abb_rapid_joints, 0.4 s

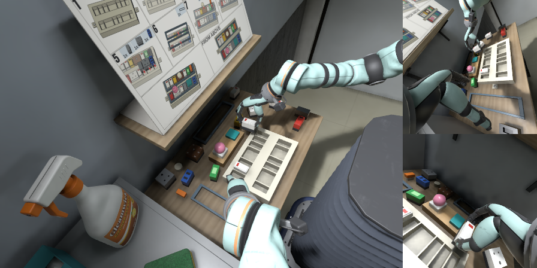R joints 31 20 -39 104 41 -90 80, 469 -28 99, -4 25 -97, 100 8 -2, 40, tips 13 12 104, 18 64 105, 4 64 105. L joints 21 87 -37 134 77 -46 26, 349 253 173, 0 0 -100, -71 70 0, 81, tips 13 10 103, 18 -89 104, 3 -90 105. Torso joints 290. Base. Camera 269 409 671, 43 -44 -79, -82 -56 -14
T_ROB_R: MoveAbsJ [31.1,19.6,-38.8,103.9,41.5,-89.6,79.9], vmax, fine, tool0;
T_ROB_R: g_MoveTo 39.6;
T_ROB_R: Set_thumb [12.9,11.8,104.4];
T_ROB_R: Set_index [18.1,63.8,105.2];
T_ROB_R: Set_middle [3.8,64.2,105.1];
T_ROB_L: MoveAbsJ [20.6,87.4,-37.1,134.5,76.6,-46.0,25.5], vmax, fine, tool0;
T_ROB_L: g_MoveTo 80.6;
T_ROB_L: Set_thumb [12.8,10.3,103.3];
T_ROB_L: Set_index [17.8,-89.0,104.3];
T_ROB_L: Set_middle [3.4,-89.5,105.3];
Set_torso [290.2];
Set_base [0.0,0.0,0.0];

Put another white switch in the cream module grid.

T_ROB_R: MoveAbsJ [37.2,10.4,-48.2,97.9,38.2,-93.2,94.0], vmax, fine, tool0;
T_ROB_R: g_MoveTo 24.6;
T_ROB_R: Set_thumb [13.7,32.4,100.7];
T_ROB_R: Set_index [17.2,50.6,102.3];
T_ROB_R: Set_middle [4.1,55.9,103.1];
T_ROB_L: MoveAbsJ [20.7,87.3,-37.1,134.4,76.6,-46.0,25.5], vmax, fine, tool0;
